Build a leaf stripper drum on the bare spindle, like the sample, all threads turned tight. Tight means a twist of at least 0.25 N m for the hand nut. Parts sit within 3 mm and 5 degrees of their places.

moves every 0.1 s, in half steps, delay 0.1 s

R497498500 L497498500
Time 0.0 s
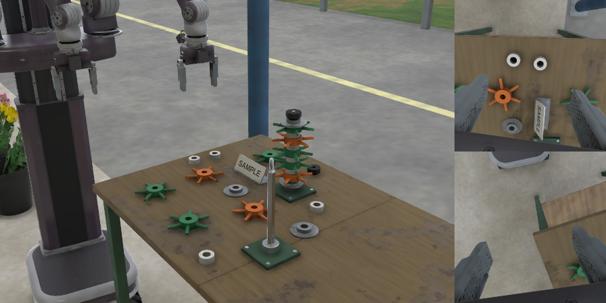C525 R385624634500600500590500544094e350510652 L474628655499600500590500544094e437517682

hold
L496504498497502500500
L494512492490506500500
L493522488483510498500
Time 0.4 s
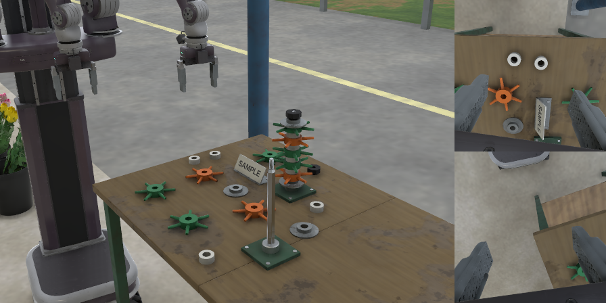C525 R385624634500600500590500544094e350510652 L474629654499600497590502543094e438518682

R497498503 L497530487481512495500
Re498500501 L504536492481512490500e518514500
L511540501482512484500e523516502
Re500500500 L519544520489512478500e524518504
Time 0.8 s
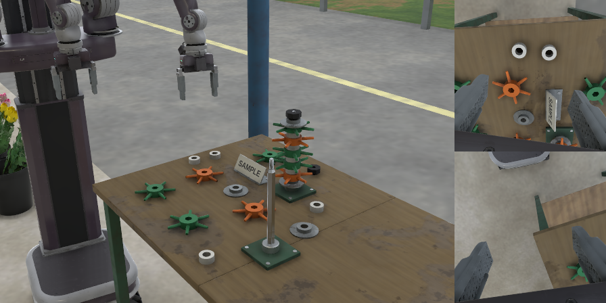C525 R385623634500600500590500544094e350510652 L474636652503599486594502535094e440520682

Re498502501 L527548545500510472500e525522505
L529548575513508469500
Re498502501 L523548609528508469500e526526507
Re498502501 L508542639545508473500e526526507
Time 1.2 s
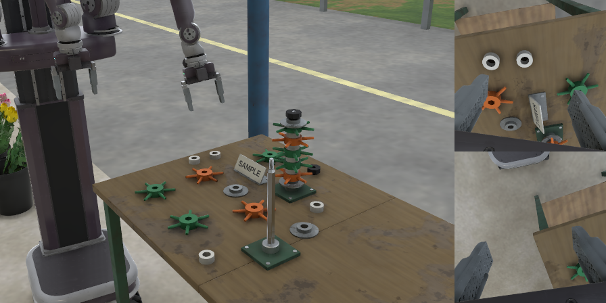C525 R385623634500600500590500544094e349510652 L481647666524597490594479526094e446526683

L489534668561508483500
L465520683571508495500
L442504684577508509500e521528506
L423488673576506520500e515528506
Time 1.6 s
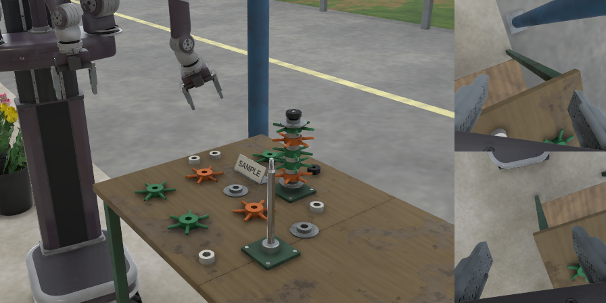C525 R385624634500600500590500544094e349510652 L477652698530592527594467509094e451529685

L413474655571504529500e514526504
L414462628564504533500
L421460599552502532500
L437466571539500528500
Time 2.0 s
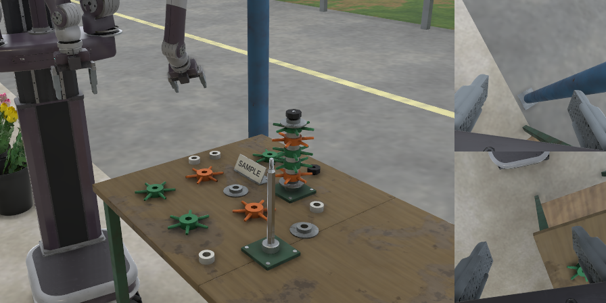C525 R385623634500600500590500544094e349510652 L459645729512572568599490493094e454535687

L456476544525498521500
L478486521513498510500
L491494508
hold
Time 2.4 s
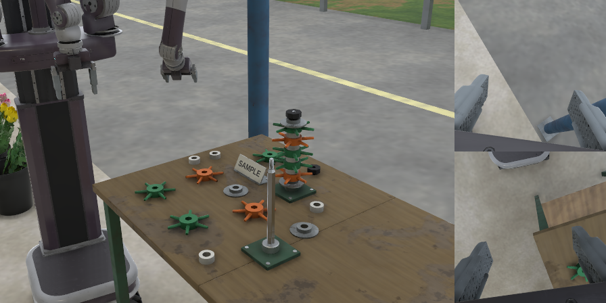C525 R385623634500600500590500544094e349510652 L453642735505564576600500493094e455536687

hold
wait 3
L496496501
hold
hold
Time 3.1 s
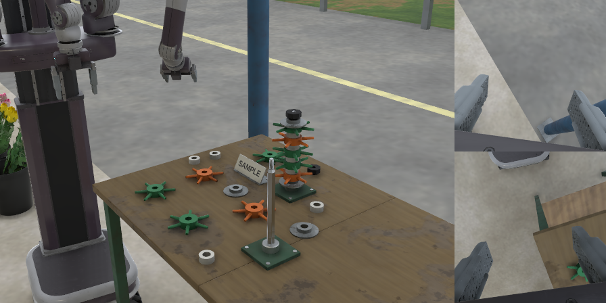C525 R385623634500600500590500544094e349510652 L453642735505564576600500493094e455536687

hold
B502498501
B506492502
B512485504
B519477507
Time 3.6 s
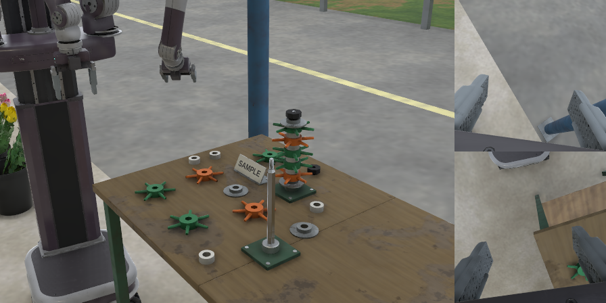C525 R384623632500600500590500544094e347510649 L451642733505565576600500494094e454536684

B526469509
B531463510
B535457512
B539453514
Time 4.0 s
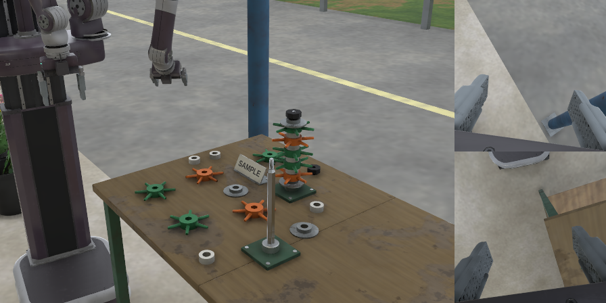C525 R379623617500600500589500546094e343510637 L444642720503564577600500496094e448536674

B542450515
B545447515
R499500498 B545445516
B545445516
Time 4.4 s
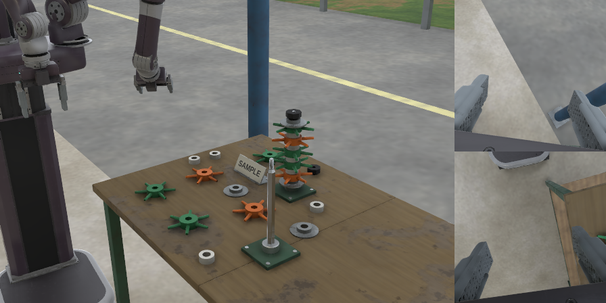C525 R372623593500600500586500550094e335510612 L432642699500564577600500500094e439536654

B545446515
B543449514
B540452514
B536457513
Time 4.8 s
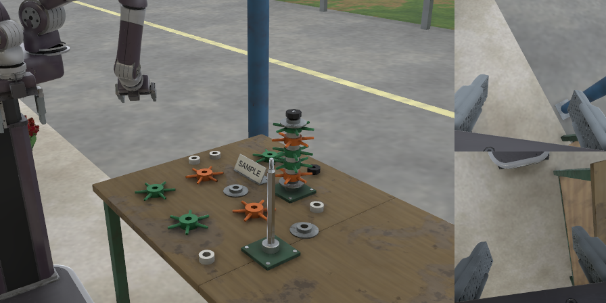C525 R364624565500600500584500555094e327510579 L419642674496564577600500505094e428536627

B531462511
B526468509
B521474507
B515482505
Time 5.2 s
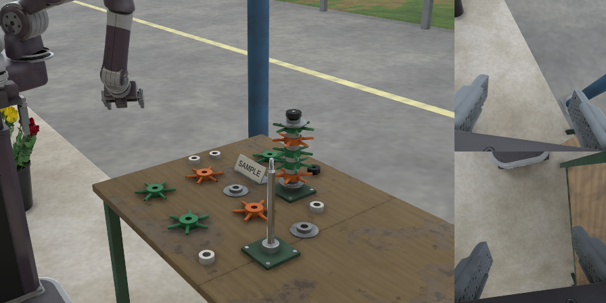C525 R361624549500600500582500557094e323510563 L412642659494564577600500508094e423536613

B508490503
hold
hold
hold
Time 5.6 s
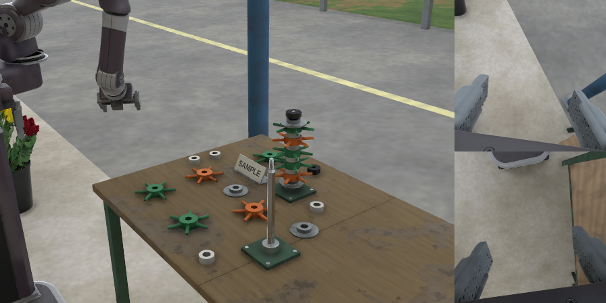C525 R360624546500600500582500557094e322510559 L411642657493564576600500509094e422536611

hold
hold
hold
hold
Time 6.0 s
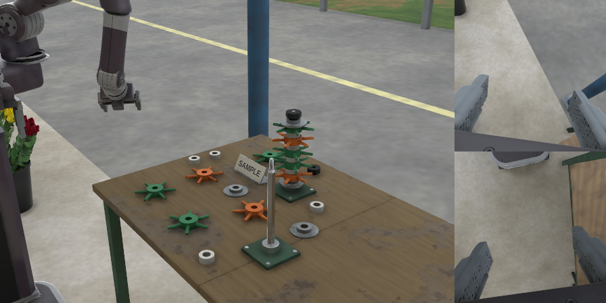C525 R360624547500600500582500557094e322510559 L412642657493564576600500509094e422536610

hold
hold
B503500500
B510501500
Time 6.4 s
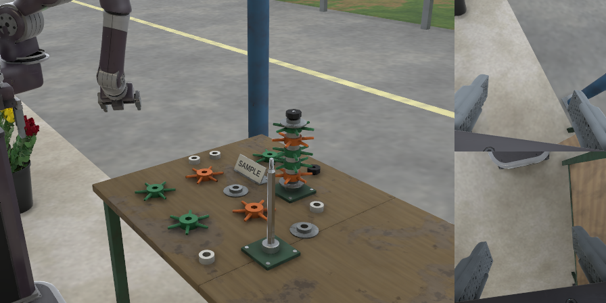C525 R360624547500600500582500557094e322510559 L412642657493564576600500509094e422536610

B519502500
B527503500
B535503500
B542503500
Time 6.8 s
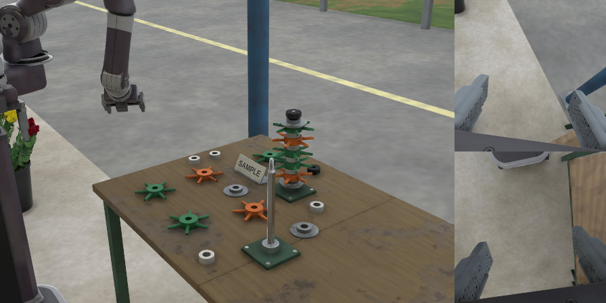C525 R367623539500600500582500557094e329510551 L418642649493564576600500509094e429536602

L500498496 B548504500
B554505501
B558505501
B562505500
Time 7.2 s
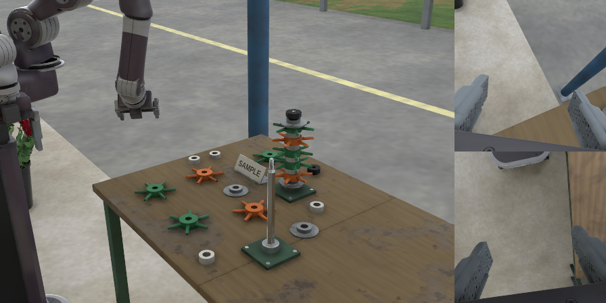C525 R381623522500600500582500557094e343510534 L433642632493564576600500509094e443536585

B565506500
B567506500
B569506500
B568506500
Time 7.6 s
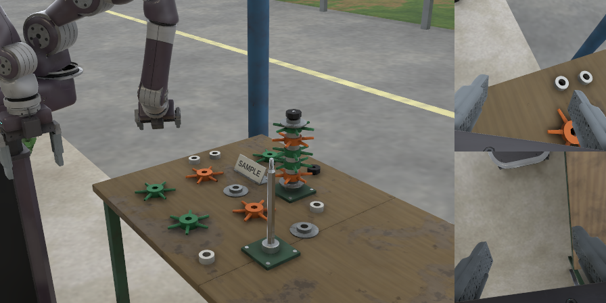C525 R400624500500600500582500557094e361510512 L451642611493564576600500509094e461536564

B567506501
B565506501
B562505500
B559505500
